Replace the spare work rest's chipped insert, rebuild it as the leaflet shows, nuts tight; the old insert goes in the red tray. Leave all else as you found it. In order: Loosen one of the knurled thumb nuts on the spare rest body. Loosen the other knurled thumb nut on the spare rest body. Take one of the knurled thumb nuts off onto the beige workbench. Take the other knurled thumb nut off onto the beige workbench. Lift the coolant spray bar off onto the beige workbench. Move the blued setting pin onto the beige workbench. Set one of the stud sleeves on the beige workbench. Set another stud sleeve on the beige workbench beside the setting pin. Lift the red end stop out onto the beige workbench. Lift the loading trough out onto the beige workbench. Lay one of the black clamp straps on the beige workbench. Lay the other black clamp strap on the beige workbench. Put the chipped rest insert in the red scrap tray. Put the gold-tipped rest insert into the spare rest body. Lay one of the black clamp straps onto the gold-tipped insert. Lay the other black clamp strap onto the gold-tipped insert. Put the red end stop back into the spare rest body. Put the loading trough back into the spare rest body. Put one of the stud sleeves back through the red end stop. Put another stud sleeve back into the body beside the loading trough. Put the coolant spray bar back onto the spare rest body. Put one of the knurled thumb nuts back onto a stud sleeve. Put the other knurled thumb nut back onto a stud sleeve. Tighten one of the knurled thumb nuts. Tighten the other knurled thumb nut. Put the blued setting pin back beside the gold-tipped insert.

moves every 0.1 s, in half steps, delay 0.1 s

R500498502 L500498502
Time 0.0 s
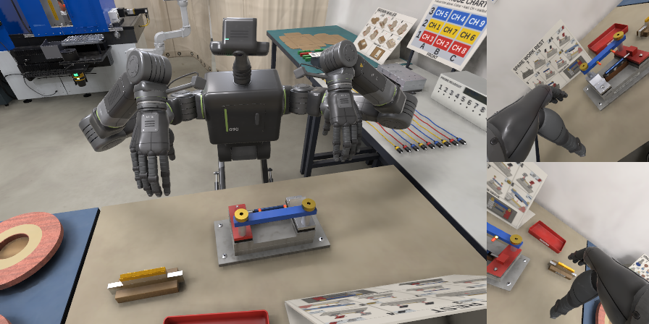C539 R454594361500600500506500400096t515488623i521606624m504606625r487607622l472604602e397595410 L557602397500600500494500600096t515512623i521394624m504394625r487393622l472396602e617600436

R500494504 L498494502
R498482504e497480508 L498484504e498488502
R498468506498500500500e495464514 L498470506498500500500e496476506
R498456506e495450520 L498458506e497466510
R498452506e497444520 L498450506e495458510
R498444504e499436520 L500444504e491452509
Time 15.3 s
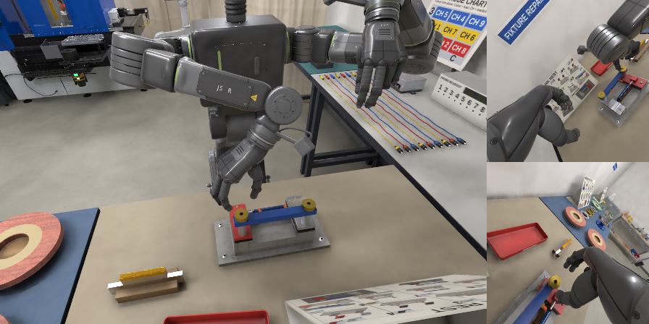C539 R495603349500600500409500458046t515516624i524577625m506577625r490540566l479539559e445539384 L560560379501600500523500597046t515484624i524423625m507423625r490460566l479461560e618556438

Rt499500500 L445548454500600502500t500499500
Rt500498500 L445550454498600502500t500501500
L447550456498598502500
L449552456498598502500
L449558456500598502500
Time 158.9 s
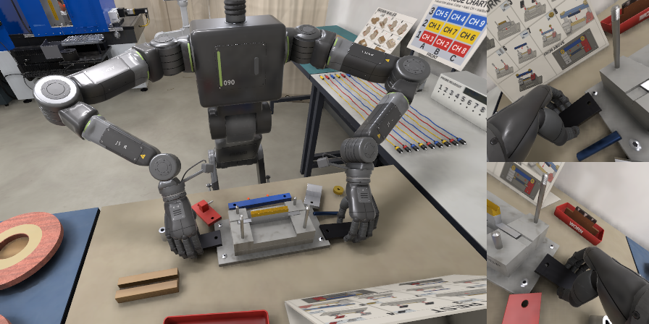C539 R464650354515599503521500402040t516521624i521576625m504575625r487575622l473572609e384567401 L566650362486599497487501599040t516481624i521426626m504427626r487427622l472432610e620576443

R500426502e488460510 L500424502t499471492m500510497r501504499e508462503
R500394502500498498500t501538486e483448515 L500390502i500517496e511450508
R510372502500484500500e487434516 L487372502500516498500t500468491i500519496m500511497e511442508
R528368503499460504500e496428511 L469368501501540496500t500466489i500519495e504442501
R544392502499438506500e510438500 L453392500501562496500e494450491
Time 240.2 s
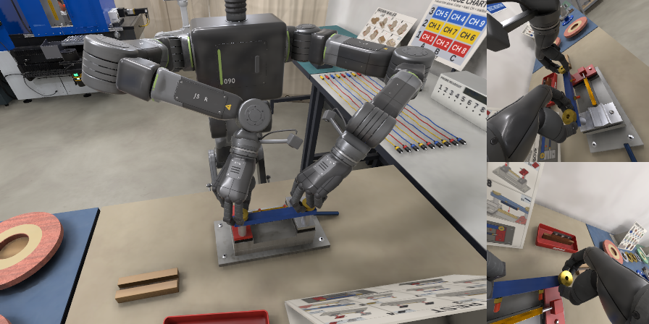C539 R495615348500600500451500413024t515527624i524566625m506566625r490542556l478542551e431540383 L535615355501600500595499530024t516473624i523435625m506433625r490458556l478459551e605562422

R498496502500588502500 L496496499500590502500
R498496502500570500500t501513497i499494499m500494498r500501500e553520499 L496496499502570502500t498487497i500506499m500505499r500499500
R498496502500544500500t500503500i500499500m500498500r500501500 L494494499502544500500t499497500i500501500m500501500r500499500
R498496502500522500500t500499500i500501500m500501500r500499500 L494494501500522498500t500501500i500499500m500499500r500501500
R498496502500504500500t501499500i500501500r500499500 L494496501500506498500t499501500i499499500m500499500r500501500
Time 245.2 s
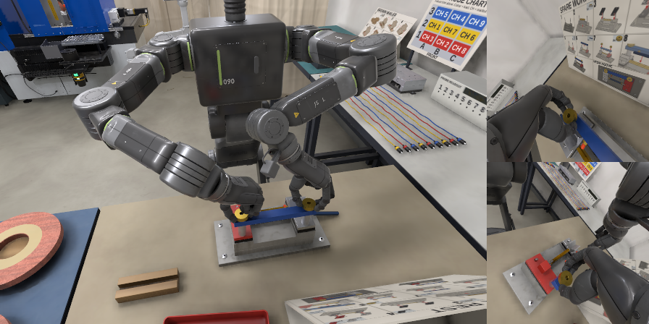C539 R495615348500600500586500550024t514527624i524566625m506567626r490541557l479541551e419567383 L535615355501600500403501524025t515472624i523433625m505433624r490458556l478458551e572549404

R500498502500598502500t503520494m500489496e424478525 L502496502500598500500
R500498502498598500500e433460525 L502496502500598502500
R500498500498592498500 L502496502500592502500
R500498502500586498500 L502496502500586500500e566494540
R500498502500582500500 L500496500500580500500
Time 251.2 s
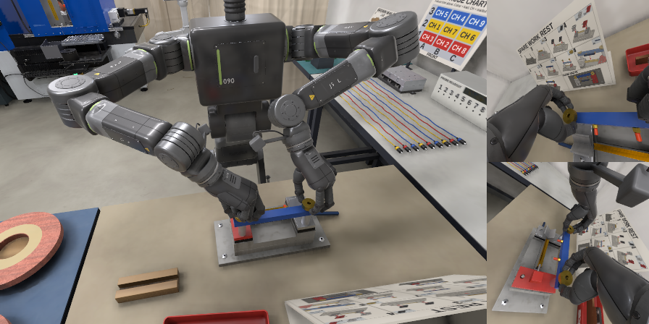C539 R495615348499600500598501482025t515527624i524567625m506567625r490540561l479540556e405561388 L535615355500600500442500582024t516472624i524433625m506433624r490460562l479461556e584540410

R500498502500580500500t503519494i498490497r500500497l500500498e491482503 L500496500500578500500r500500497l500500498
R500498502500578500500l500500498 L500498502500576500500
R500498500500582500500r500501498l500500498 L500498502500582500500r500499497l500499498e550504537
R500496500500588500500l500501498 L500498502500588502500e540494536
R500496500498588500500 L500498502500586502500
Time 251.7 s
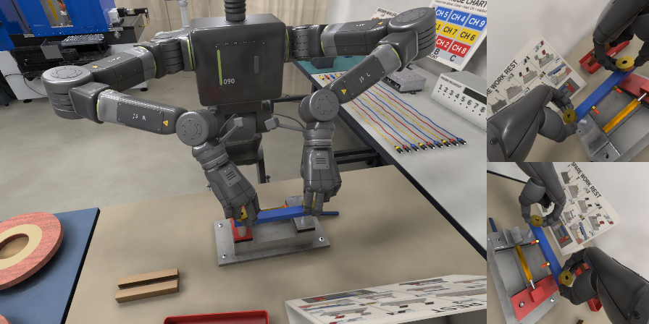C539 R495615348500600501563501422024t515527624i524567625m506567625r491541558l479541553e403556388 L535615355501600500510499600024t516473624i524434625m506433625r490460558l479460553e599540420

R500496500498578500500r499501499 L500498502500576502500r500499499l500499499
R500496500500570500500 L498498502500568500500
R500496500500566500500 L498496502500566500500
R498496500500566500500r500501499 L496496501500566500500r499499499l500499499e514556499
R498496500500570500500 L498496502500570502500e517588497
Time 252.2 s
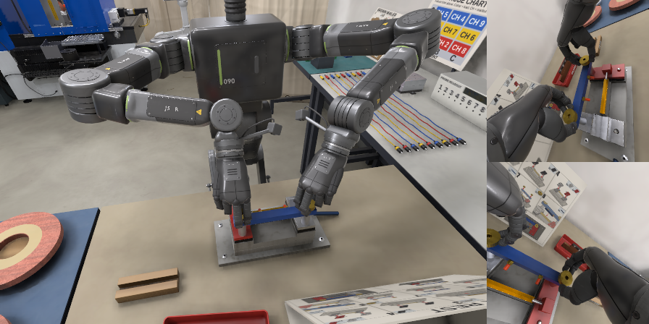C539 R495616348500600500503500400024t515527624i524567625m506566625r490542557l478541552e414557384 L535615355501600500567499574024t516473624i524434625m506434625r490458557l478459551e604542424

R498496500500574500500 L498496502500574502500e506598489
R498496500502580502500 L496496501500582502500e485598479
R498498500502596500500e591488492 L496496501498598500500
R498496502502604500500e596460499 L496496501500606500500e436552450
R498496502500592502500e583454502 L496496501500592500500
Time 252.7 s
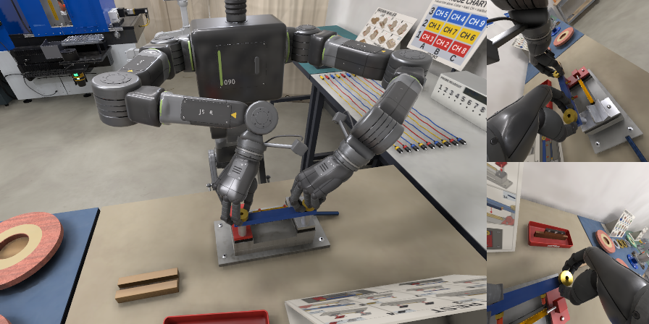C539 R495615348500600500436501423024t514527624i524566625m506566625r490542556l478541551e431558381 L535615355501600500599499511024t516473624i524434625m506434625r489458556l478458551e603563420

R498496502500568502500t502512497i499495499m500495498e562470505 L495496503500568500500t499487496i499506498m500505498
R498496502500542500500t501502500i500499500m500499500 L495496503500542500500t499498500i500501500m500501500
R496496501500522498500t501499500i500501500m500501500 L495496503500522498500t499501500i500499500m500499500
Rt501499500i500502500m500501500 L497496504500510498500t499501500i500498500m500498500
Rt501499500i500503500m500502500 Lt499501500i500498500m500497500
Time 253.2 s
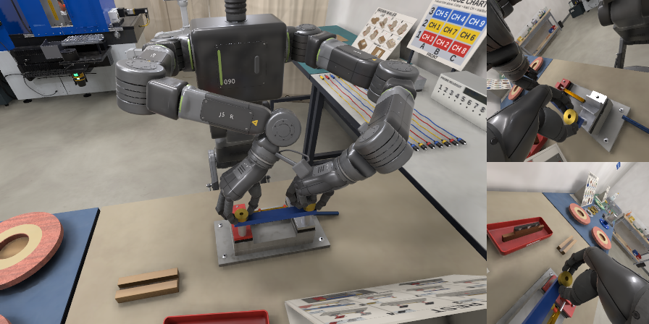C539 R495615348500600500409500458028t513524624i524567625m506568625r490542556l478541551e445551381 L535615355500600500595500468028t516475625i524433625m506433625r489458556l478458551e592567412

Rt501498500i500503500m500503500 Lt500501500i500497500m500497500
Rt501497500i500503500m500503500 Lt500504499i500496500m500496500r500501502l500501502
Lt499505499r500501504
Rm500502500r500499502l500499502 Lt499503500l501502505
Ri500501500m500502500r500499504l500499503 L498500502m500499500r500501506l501503504
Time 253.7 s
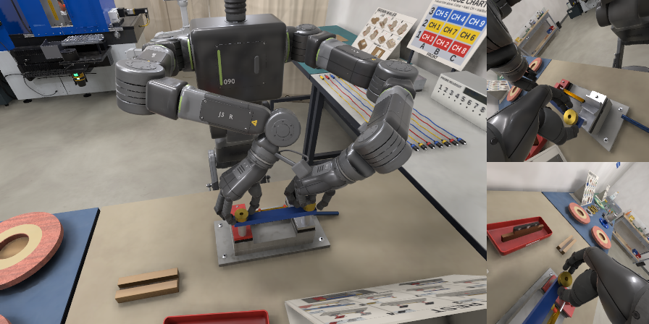C539 R495615348500600500409500458035t515521624i524571625m506571625r490542556l478541551e445551381 L535615355500600500594500467037t516480624i524428625m506428625r490459559l478459553e591566412

Ri500501500 L496500501l501501505
Ri500501500r500499506l501499505 Lt500499500i499499500r500500504l501501504
Ri500501500 Lr500500502l500500502
Rr500499505l500499504 Lr500500502l500500501
Rr500500502 Ll500500501
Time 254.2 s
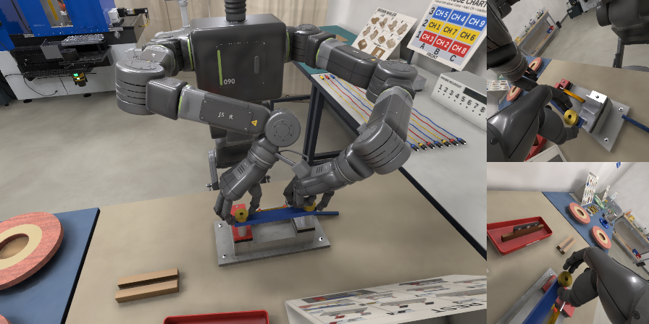C539 R495615348500600500409500458037t515521624i524573625m506573625r490540564l479539558e445551381 L535615355500600500594500467038t515480624i523427625m506427625r490460565l478461559e591567411

hold
R500498502500498500500r500500501 L500498502500496500500
R500498502500492500500 L500498502500492500500
R500498502500478500500 L499498504498478500500
R498498502500462500500 L497498504498462500500
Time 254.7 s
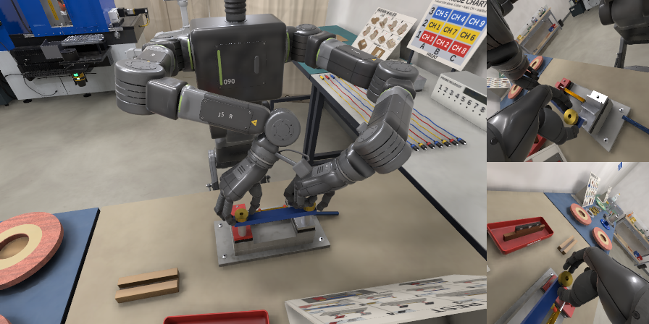C539 R495615348500600500411500455037t515521624i524573625m506573625r490540566l478539559e444551381 L535615355500600500596500471038t515480624i523427625m506427625r490460566l478461560e591567412

R497498504500434500500e455478502 L500498502500434500500e552494540
R497496504500408500500 L500498502500408500500
R497496504500400500500 L500496502500400500500e562464552
R497498504500410500500e425484509 L495496503498410502500
R496498501500420498500 L496496501498418500500
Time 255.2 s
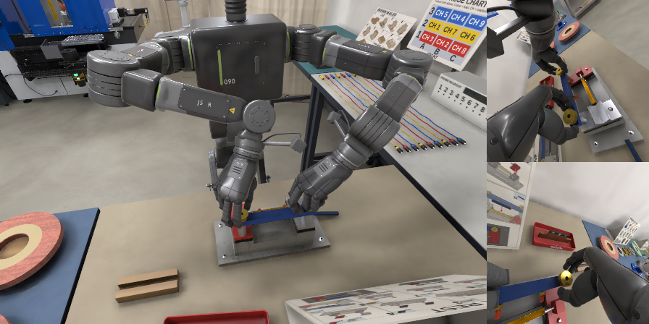C539 R495615348499600501459500409037t515521624i524573625m506573625r490540566l478539559e432547382 L535616355501600500593499536038t515480624i523427625m506427625r490460566l478461560e604563421

R496496499500424498500 L498498502500422500500
R498498500500424498500 L498500502500424500500e507480507
R500498502498424498500 L497498504500424500500
R498498502498422498500e438502519 L497498504500420500500
R498498502500416498500e446492521 L500496502498414500500e481502480
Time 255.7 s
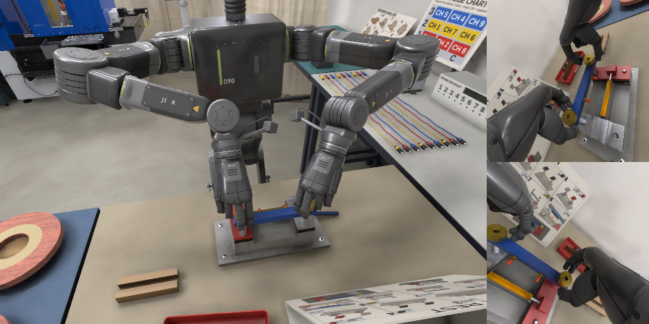C539 R495615348500600500525500403037t515521624i524573625m506573625r490540566l478539559e415546385 L535616355501600501550499587038t515480624i523427625m506427625r490460566l478461560e608556425

R498498502502412500500 L498496500498410500500
R498498502500418500500e471494513 L500496500498414500500
R498498500500424498500 L500498500498422500500
R500496500500430498500e489504504 L500500502500430500500e452498461
R500498500500430498500e491548496 L500500502500428500500
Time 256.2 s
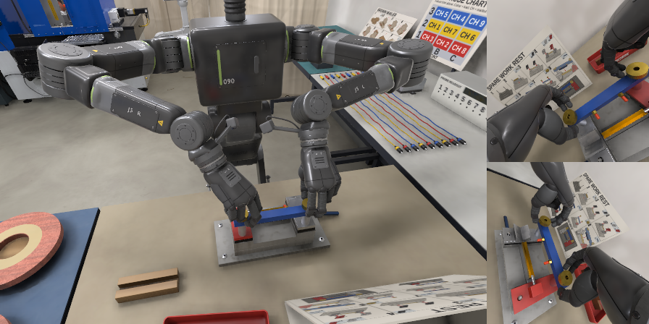C539 R495615348499600500582501443037t515521624i524573625m506573625r490540566l478539559e405545389 L535615355500600499481501598038t515480624i523427625m506427625r490460566l478461560e601556418

R502498500500426500500e495586491 L500498502500426498500
R500500502500424500500e504604491 L500498502500424498500
R500498502500416498500e531592485 L498498502502416500500
R500496502500402500500 L500498502502402500500
R502498502500398500500 L499498504502400500500e413460464
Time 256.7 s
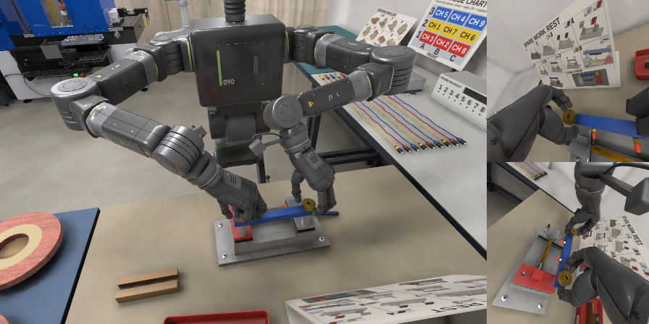C539 R495615348500600500600500507037t515521624i524573625m506573625r490540566l478539559e406563387 L534615355500600499423500564038t515480624i523427625m506427625r490460566l478461560e587557409

R502500502500412500500 L501502504502414498500e421446474
R501498504500436500500t500505500i500496500m500495500 L504494503498436498500t500495500i500504500m500504500e440456483
R501496504500462500500 L501498504500462500500
R501496504498480500500i500496500m500495500 L501496504500480500500t500495500i500504500m500504500
R502498502t500504500i500496500m500498500 Lt500496500i500504500m500499500
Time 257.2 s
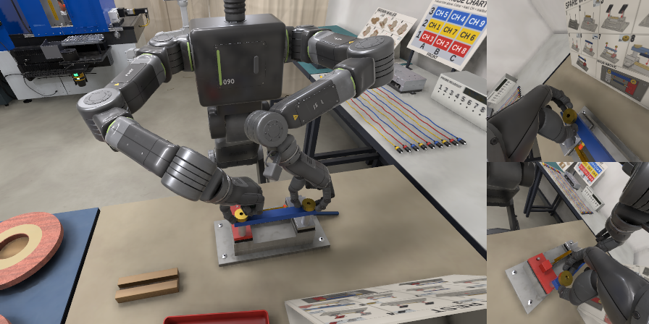C539 R495615348501600501579499561029t515525624i524569625m506569625r490540566l478539559e421567382 L535615355500600500401500511030t515475624i523430625m506430625r490460566l478461560e571550403

R502498502500498502500t500499500i500496500m500501500 Lt500496500i500504500
Rt500501500i499500500m500499500 Lt500498500i500501500m500501500
R500498502t501510498i499497499m500494498r500500498l501500499 Lt500491498i500504499m500505499r500500498l501500498
Rt501516496i499494498m500492497r500500497l501501497 Lt501485496i499507498m500509498r500500497
Rt501512497i500495499m500494498r500500497 Li499508498l501499497
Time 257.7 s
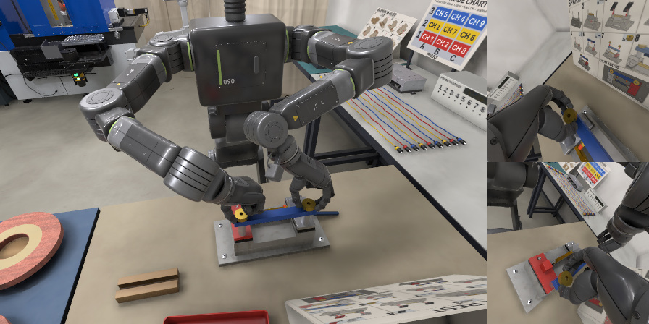C539 R495615348500600501578500563026t515526624i523567625m506568625r490540565l479539559e423567382 L535615355501600500400501509027t515473625i524432625m506431625r490460565l479461559e570550403

R502498502t501513497i499494499m500493498r500500497l501500497 Lt501485496i499508498m500508498r500500497
Rr500500497l500500498 L502498502r500500497l501500497
Rt501515496i499492498m499491497r500500497l500500498 Ll500500498
Rr500500497l500500498 Lr500500497l500500498
R502498500t502516495r500500497l500501498 Ll500500498
Rt502517495l500501498
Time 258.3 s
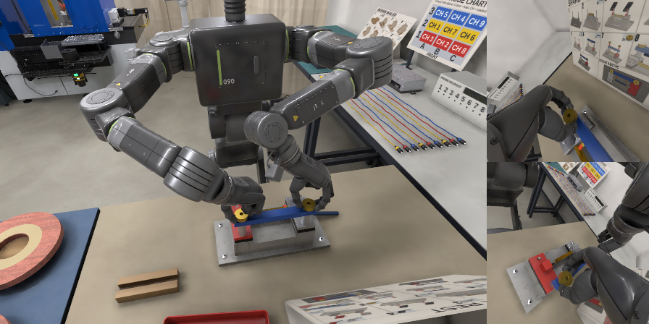C539 R495615348500600500578500563025t515527624i524567625m506567625r490540561l479540554e423567382 L535615355501600500400501509025t515473624i524433625m506432625r490460561l479460555e570550403

Ri499492498m500491497r500501498l500501498 Lr500499497l500499498
R502498502498504500500t501519495i499491498m500490497 L502498502500504500500
R502500502500510500500t501520494i499490497m500489496l500501499 L502500502500508500500
R502500502500524500500r499501499 L502500502500522500500
R502500502500540500500 L502500502500542502500r500498499l500499499
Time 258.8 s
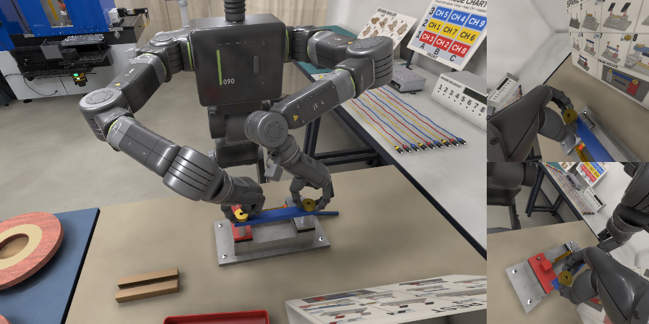C539 R495615348500600500580500560024t515527624i524566625m506567625r490541557l478541551e422567382 L535615355501600500401501512025t516473624i524433625m506432625r490459557l478459552e571550403

R502500502498570500500r500501499 L502498502500570502500t501483495i499509498m500508497e546480518
R502500502500594502500e423480523 L502500500500594500500t501480494i499510498m500509497
R502498502500600500500e431460522 L502500502500600500500
R502498500500594500500m500490497r499502499 L502498502500594500500t501484495i499507498m500507498
R502500500500588498500 L502500500500586502500t501482494i498509497m499508497
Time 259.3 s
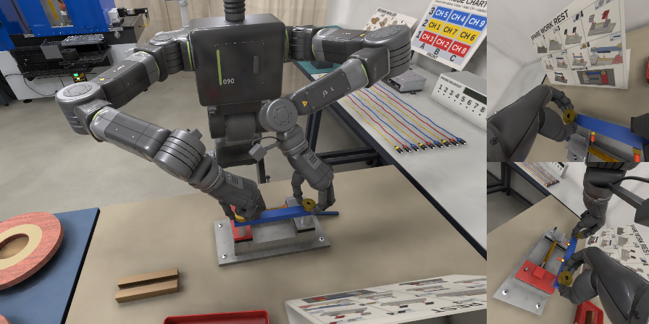C539 R495615348499600500599501511024t515527624i524566625m506567625r490542556l478542551e407564387 L535615355501600500421501561025t516473624i524433625m506433625r490457556l478458551e583546408

R502500500500582498500 L500500500500580502500t501485496i499507498m500507498
R502500502500578500500e491482505 L500498500500578502500t501484496i499507498m500507498e558498541
R502500502500576502500 L500498500500576500500t502480494i499509498m500508497
R500500502500582500500 L500498502500582500500t502482495i499507498m500507498
R500498500500588500500 L500500502502586500500t502480494i499508498m500508498e538490535
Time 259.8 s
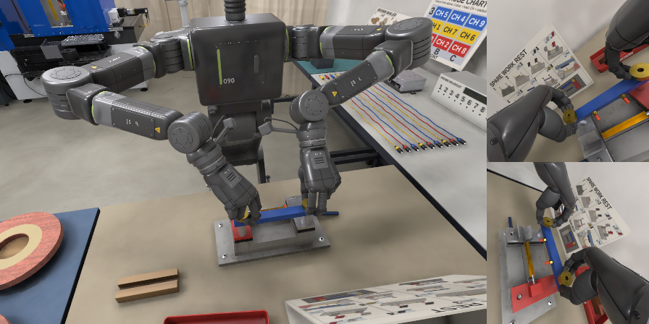C539 R495615348500600500578500437024t514527624i524566625m507567625r489543556l478542551e402557389 L535615355501600500489500599025t515473624i524434625m506433625r490457556l478458551e598545418

R500498500500590500500t503521493i498492498 L500500502502588502500t501484495i499506498m500506498
R500498500500582502500 L500498502500580502500t501482495i499507498m500507498
R500498500500574502500 L500498502500570502500t501480494i499509498m500508497
R500498500500570502500 L498498500500568500500t501481494i499509498
R500498500500570502500 L496498499500570500500t501485496i499507498m500506498e510550500
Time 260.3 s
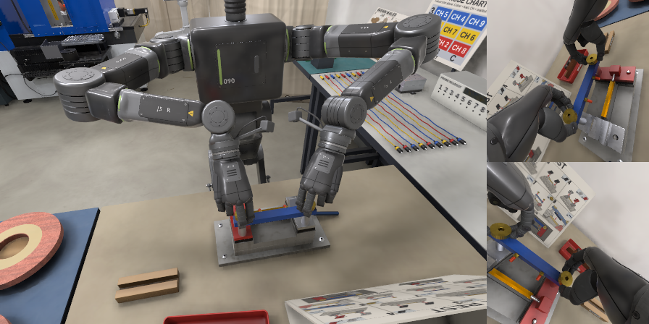C539 R495615348501600500524500403025t514526624i524566625m507566625r489543556l478542551e412557385 L535616355501600500551499586025t516473624i524433625m506433625r490457556l478458551e605545424

R500498500500572502500 L496498501500572502500t501483495e505578493
R500498500502574502500 L498498502500574502500t501480494i499507498m500506498e493590484
R500498500502584500500t505522494e577508489 L498498502500584500500t501478494i499508498m500507498e476582475
R498500502502600500500 L498498502500600500500t500477493i499509497m500508497
R498498502502600502500e592462498 L495498503500602500500t500478493i498510497
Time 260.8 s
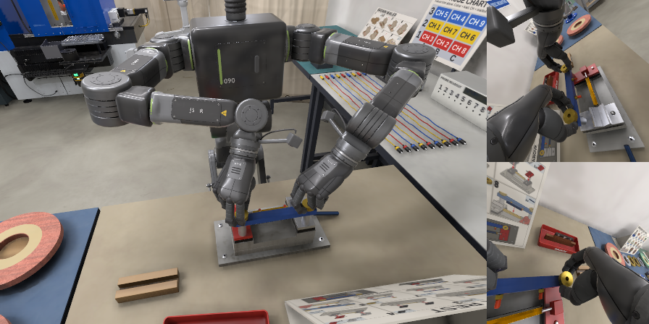C539 R495616348501600500455500410025t513526624i524565625m507567625r489543556l478542551e428558381 L535616355501600500594499534025t517473624i524433625m506434625r490457556l478458551e605562422

R498498502502586502500e585440503 L495496503500586500500
R498498502500562502500t503511497i499496499m499495498e562456505 L495496503500562500500t499489497i499505499m500504499
R497498504502540500500t501500500i500501500m500499500 L495496503500538498500t499500500i501500500m500500501
R497498504502518500500t501499500i500501500m501500500 L495496503500518498500t499501500i501499500m500499500
R497498506502502500500t502498500i500502500m500501500 L497496504500502498500t499501500i500498500m500498500
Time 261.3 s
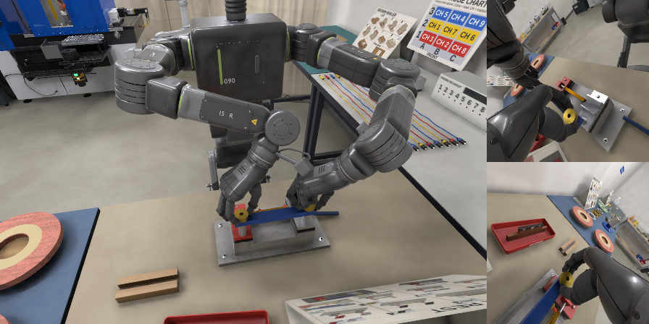C539 R495615347500600499411500455026t512526624i524565625m506568626r489543556l478542551e444551381 L535616355500600499596500470026t518474624i523433625m506433625r490457556l478458551e592566412

R499498506500486500500t501498500i500502500m500502500 L497498504500486500500t499501500i500498500m500497500
R499498504500468500500t501497500i500503500m500502500 L497498504500468500500t499502500i500497500m500497500
R499498504500446500500t501496500i500505500m500504499r500498504l501498502 L499498504500446498500t498504499i500497500m500496500r500500503l500501503
R498498502502424500500r500499503l500499503e445478502 L500498502500424498500t498504499i500497500r500501504
R498498502500412500500t501499500r500498507l501498506 L500498502500410500500m500498500r500502507l501502506
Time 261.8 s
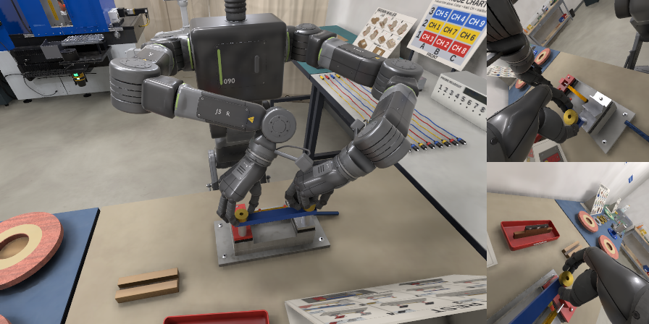C539 R496616348500600500421500439034t514522624i524570625m507571625r490543557l478541551e441550381 L535616355501600500599499489034t517478625i524429625m506429625r490457557l478459552e597566415

R498496502500408500500m500501500r500500504l500500504 L498498502500406502500t499500500m500499500e553472546
R497496504500410498500r500500504l500500502 L497496504498410502500r500499503l500500503
R496498501500416498500r500500502l500500502e425490513 L498498502500418500500r500500502l500500502
R496498501500422498500r500500502 L498498502500420500500r500500502
R498498500500422500500e459498511 L498498502500420500500e503496505
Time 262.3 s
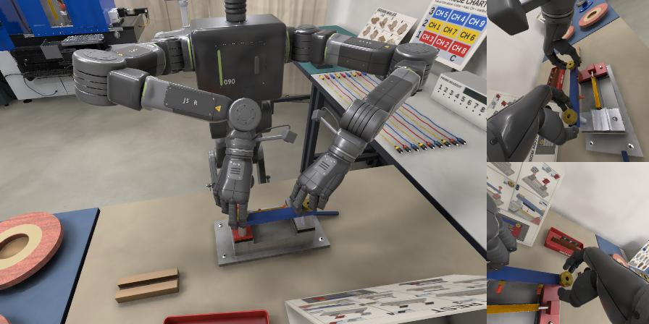C539 R495616348500600500486500401037t514521624i524572625m507573625r490541563l478540557e423546383 L535616355501600500579500561038t515480624i524427625m506427625r490458564l478460558e608559425

R498500502500420500500r500499501l501500501 L497498504500418500500r500501501l501500501e498530498
R498498502500414498500r500499501 L500498502500414500500r500501501
R497500504502408498500e444506520 L500500500498408500500
R498496502500414498500r500500501l500499501e465490516 L498494500498412500500
R498496500501424496500i500501500r500500501 L498498500498422498500
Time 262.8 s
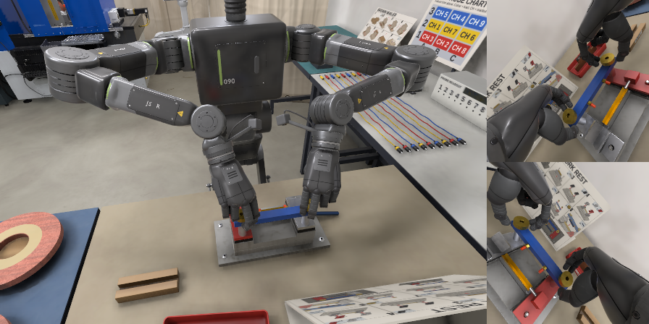C539 R495616348499600501556501417037t514521624i524572625m507573625r490540565l479540559e408546388 L535616355500600500519500598038t515479624i524427625m506427625r490460566l479461559e606561423

R500496498501446496500t501504500i500496500m500496500 L500498502500444498500t500496500i500504500m500505500
R500498500500468498500 L502500502500464498500
R500498502498484500500t500504500m500496500 L502498502500482500500t500496500i500504500m500505500
Rt500503500i500496500m500496500 Lt500497500i500504500m500505500
Rt500499500m500496500 Lt500501500i500504500m500501500
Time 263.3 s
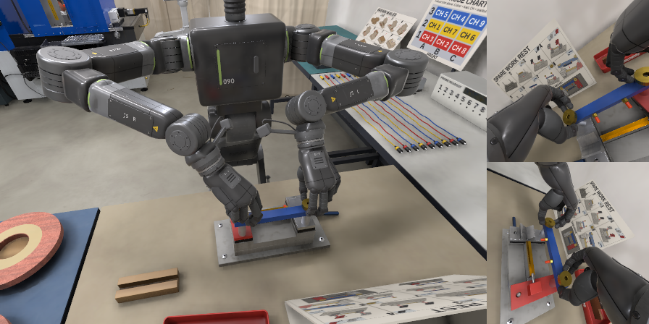C539 R495616348500600500585500448030t515524624i524569625m507569625r490540566l478539560e404547389 L535616355500600499475501597030t515476624i524431625m506432625r490460566l479461559e599562417

R502498502i500496500m500496500 Lt500497500i500501500m500502499
Rt500506499i499499500m499499500r500500499 Lt501489498i499503499m500506498r500500498l500500498
Rt501515497i499496499m499496498r500500497l501501498 Lt502482496i499507498m500509497r500500497
Rt502522494i499492497m499493496 Lt501486496i499505498m500507497l501500497
R499498504i499491497m500492496r500500497l501501497 Lt501486496i499507498m499509497r500500497
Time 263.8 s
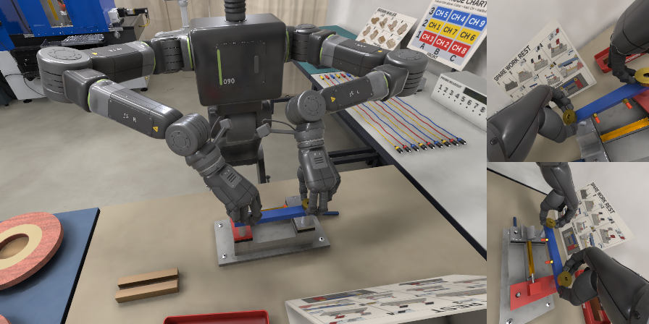C539 R495616348500600500585500448027t515525624i523567625m506566625r490540565l478539559e404547389 L535615355500600499475501597026t515474624i524434625m506433625r490460564l479461558e599562417

Rt502514497i499493498m500494498r500500497 Lr500500497l501500498
Rl501500498 Lr500500497l500500498
Rr500500497l500500498 Li499506499r500500497l500500498
Rl500500498
Lt500486497r500499497l500499498
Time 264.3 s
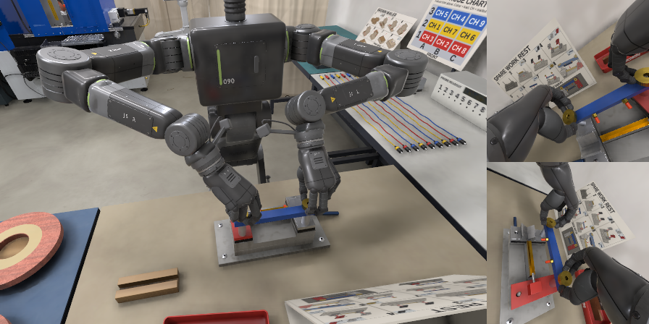C539 R495616348500600500585500448025t515526624i524567625m506566624r490540561l479540555e404547389 L535616355500600499475501597025t515474624i524435625m506433625r491460560l479461554e599562417

R501498504502502500500r500501497l500501498 L502498502500502500500
R501498504500512500500 L502498502500512500500
R501498504500526500500 L502498502500526500500r499499499l500499499
R499498504500546502500r500501498l500501498 L501498504500546500500
R500498502500558502500t503515496i499492498m500493498 L501498504500558500500
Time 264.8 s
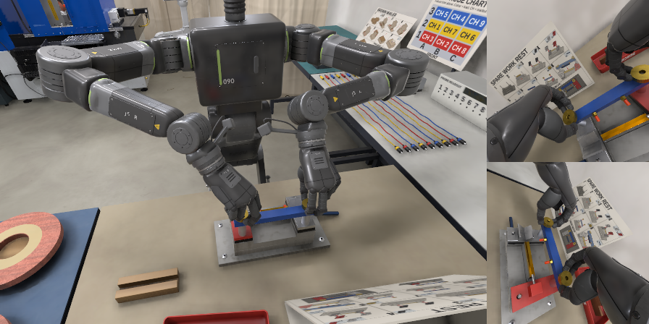C539 R495616348500600500581500441025t513526624i524567625m506566625r490541557l478541553e404546389 L535615355500600500483501599025t516474624i523435625m505434625r490459557l479459552e600562418

R500498502500554500500t505516496i499491498m500491497r500501499e521488494 L500498502500552500500t498483495i499507498r500499499l500499499
R500498502498538500500t506519495i498490498m500490497r500501499 L500498502500536500500t497482495i499509498m501509497
Rt507520494m500489496 L500498502500518500500t497480493i499510497m501510496r500499499
R500498502500506500500i498491497 Lr500499499
Rt508520494 Lt496480494
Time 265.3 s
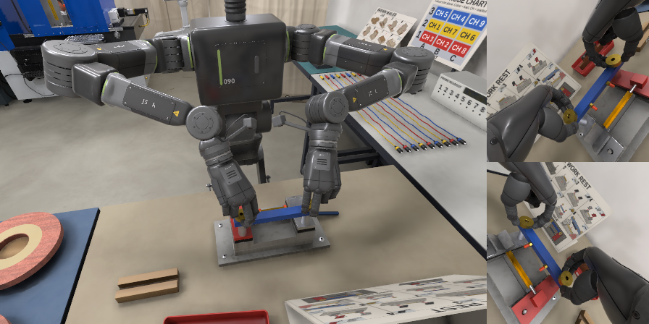C539 R495616348500600500555500416024t511527624i524565625m507567625r490543556l478542551e408543388 L535616355501600500519500598024t518473624i523434625m506434625r490458556l478458551e606562423

hold
hold
hold
R500498502500512500500 L498498502500512500500
R500498502500526500500t509520494i498490497m499489496 L498498502500526500500
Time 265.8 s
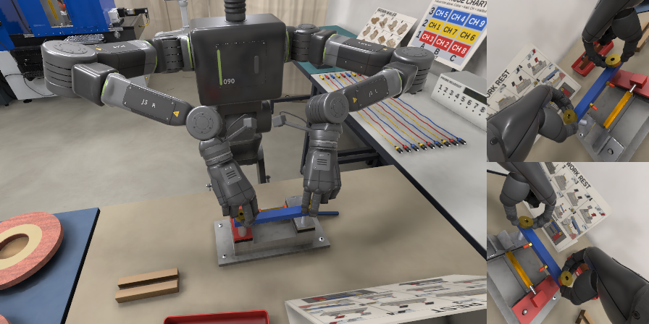C539 R495616348500600500555500416024t512527624i524565625m507566625r490543556l478542551e408543388 L535616355501600500519500598024t517474624i523435625m506434625r490457556l478458551e606562423

R500498502500546500500 L500498502500546500500t496480494e512494512
R500498502500560500500 L500498502500560502500
R500498502500554500500 L500498502500554502500
R500498502500540500500t510520494e532494491 L500498502500540502500
R498498502500522500500 L498498502500522500500t495479494i499509498m500509497
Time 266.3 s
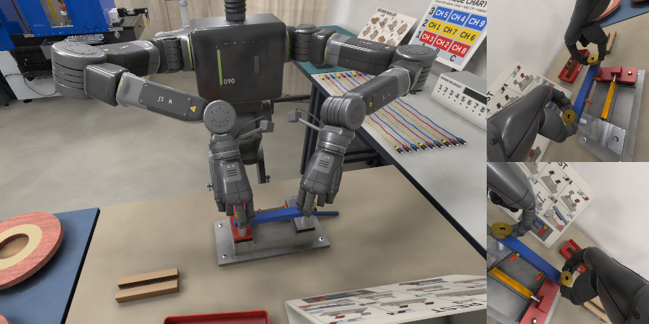C539 R495616348500600500521500402024t511527624i524565625m507566625r490543556l478542551e415544386 L535616355500600500553500585024t517474624i523435625m506435625r490457556l478458551e608562425

hold
Rt512520494
Lt493479493
hold
Lt493481493i500508497
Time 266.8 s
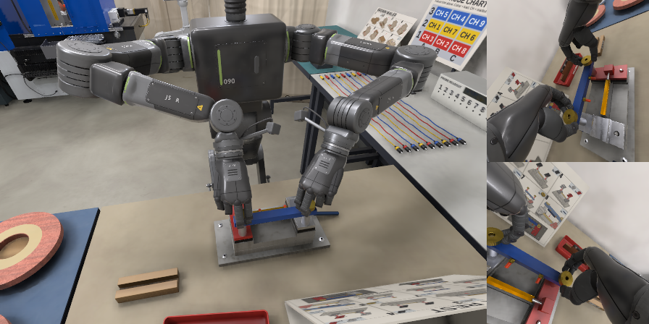C539 R495616348500600500512500401024t512527624i524565625m507566625r490543556l478542551e417543385 L535616355500600500560500580024t517474624i523435625m506435625r490457556l478458551e608562426

hold
hold
R498498500 Lt493480494i499508498
Rt512521494m499489496
hold
hold
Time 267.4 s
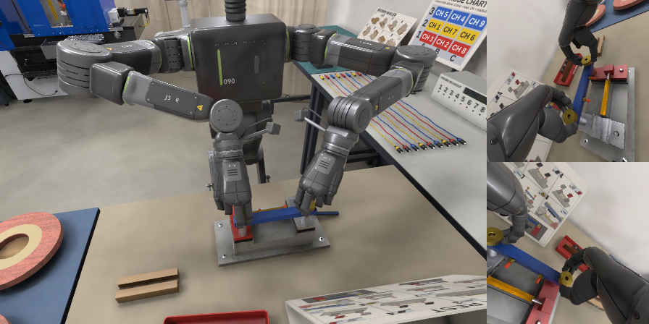C539 R495616348500600500512500401024t513527624i524565625m506566625r490543556l478542551e417543385 L535616355500600500560500580024t517474624i525435625m506435625r490457556l478458551e609562426

R498498502500512500500 L498498502500512500500
R498498502500526500500 L498498502500526500500t492479493
R498498502500548500500 L500498502500548500500
R498498502500560500500 L500498502500560500500
R500498502500556502500e552496491 L498498502500556500500
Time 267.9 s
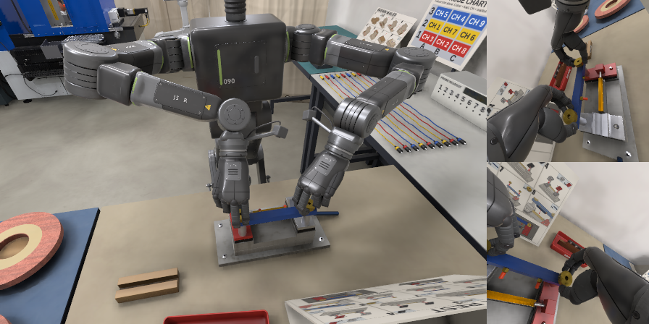C539 R495616348500600500490500400024t514527624i524565625m506566625r490543556l478542551e420543384 L535616355500600500576500565024t516474624i525435625m506435625r490457556l478458551e608563425

R498498502500540502500 L497498504498540500500
R498498502500522500500 L497498504498522500500
R498498502
Rt514522493
hold
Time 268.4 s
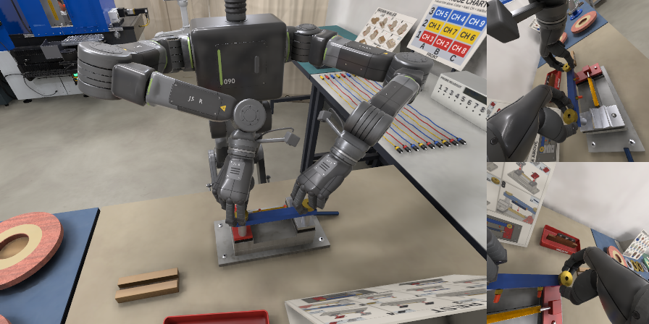C539 R495616348500600501468501405024t512526624i524565625m506566625r490543556l478542551e428543383 L535616355500600499589500546024t516473624i525434625m506435625r490457556l478458551e607566424

hold
R498498502500514500500 L498498502500514500500
R498498502500528500500 L498498502500528500500e488500488
R502498500498546500500 L498498502500548500500
R502498500498560500500i497489497m499492497 L498498502500562500500
R500498500500556502500 L495498503502556500500
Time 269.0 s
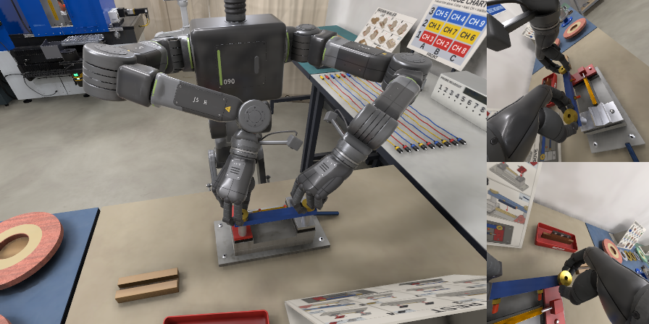C539 R495616348500600500453500412024t516526624i524565625m506565625r490543556l478542551e432544382 L535616355500600499595500531024t516473624i525434625m506435625r490457556l478458551e605566422

R497498504502540502500t506521493i498491497m500490496e535506498 L495496507502542500500t496481494i498511497m500507497
R495498507500522500500t499518494i499493498 L496496511500522498500t502485496i498512497m500505498
Rt494513496m500489496 Lt506489498
R494496511500502500500t493513496 Lt506490498i498511497m501502499
Lt506491498i498508498
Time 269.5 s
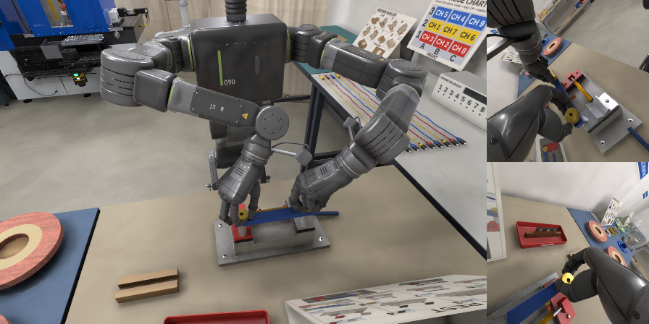C539 R496616347500600500429500430016t526532623i523561624m506565624r490543556l478542551e439545382 L535616354500600499600500502018t507469622i525433625m506439624r490457556l478458551e600568418

Rt491512496i499496498m500490496 Lt507492498i498507498m501500499
Rt496506498i500498499m500495498 Lt503496499i499503499m500501500
Rt501500500i500500501m500499500 Lt500499500i501500500m499501500
Rt501499500i500501500m500501500 Lt500501500i501499500m499501500
Rt500498500i499501500m500501500 Li501499500m500500499
